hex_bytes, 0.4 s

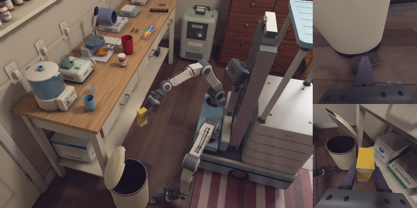R -109 1136 1034, -65 56 -52, -65 -5 76, 39. L -39 1633 701, -81 56 16, 19 0 98, 0. Camera 1668, -1 71 71, 100 1 0

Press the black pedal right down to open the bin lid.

8008018008008008009427CC7F782D800800800FFF
